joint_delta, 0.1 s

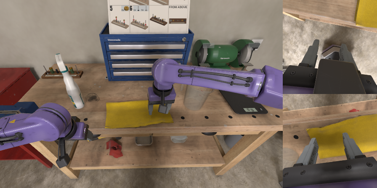R joints 118 29 72 99 -43 -96 89, 502 -73 981, 11 0 -99, -9 100 -1, 60. L joints 140 71 49 142 -68 -90 96, 399 228 943, 34 1 -94, 2 -100 0, 52. Torso joints 682. Base. Head 0 42. Camera 134 0 1405, 74 0 -67, 0 -100 0

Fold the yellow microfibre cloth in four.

R450386511345533480465500 L501501501500502500499500 B500500500 E500501
